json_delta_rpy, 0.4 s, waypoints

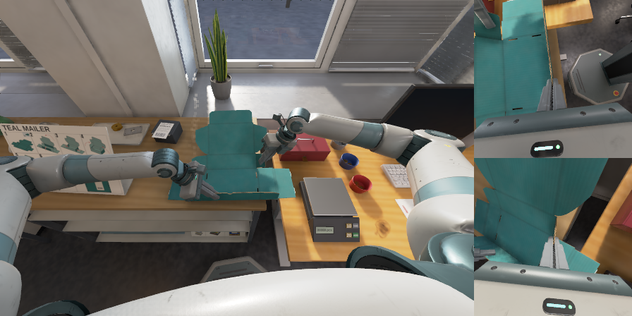R 561 -194 72, 9 35 -93, 12 -93 -34, 2. L 431 30 59, -6 -47 -88, -99 14 -1, 3. Base. Head -9 52. Camera 130 -12 681, 61 -9 -79, -15 -99 0

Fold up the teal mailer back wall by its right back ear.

{"right": {"position": {"x": -14.7, "y": 10.7, "z": -9.9}, "rotation": {"roll": -9.1, "pitch": -13.2, "yaw": -6.4}, "grip": 0.00}, "left": {"position": {"x": -0.2, "y": -1.1, "z": -5.0}, "rotation": {"roll": 2.3, "pitch": -0.3, "yaw": 0.2}, "grip": 0.00}, "base": {"forward": 0.1, "left": 0.0, "turn_left": 0.0}}
